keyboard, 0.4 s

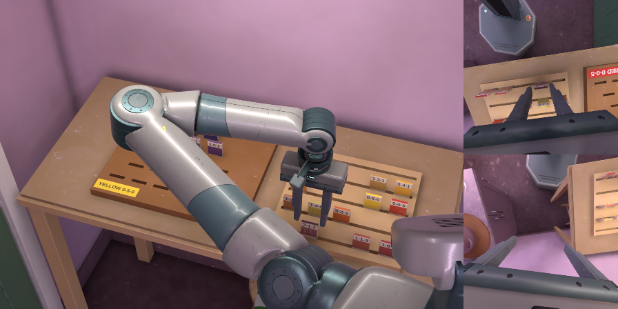R 643 1075 992, 0 100 0, -81 0 59, 128. L 129 1217 972, 0 100 0, -94 0 33, 46. Base. Camera 1316, -2 72 69, 100 3 0

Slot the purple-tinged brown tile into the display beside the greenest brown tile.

L> f31 w1
